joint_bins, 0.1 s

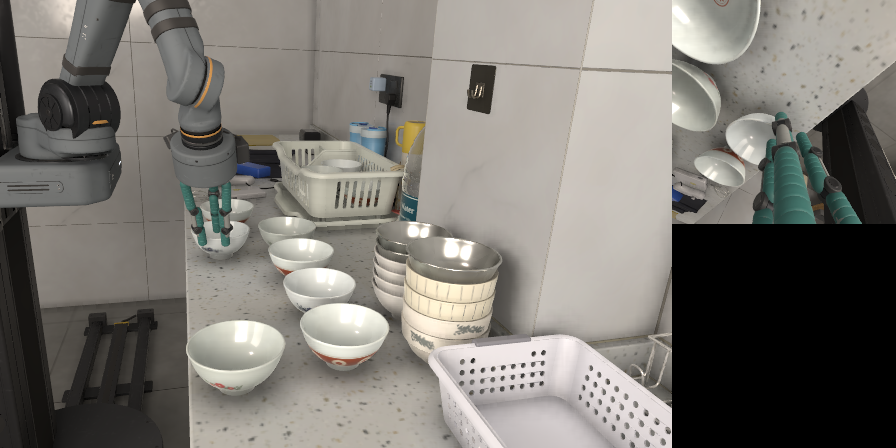R joints 64 -18 20 132 15 50 -68, 347 -227 68, 9 36 -93, -22 -90 -37, 32. Torso joints 717. Camera 301 -1156 394, 27 91 -31, 96 -27 5

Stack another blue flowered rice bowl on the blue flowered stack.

127 128 130 129 132 124 127 0 128
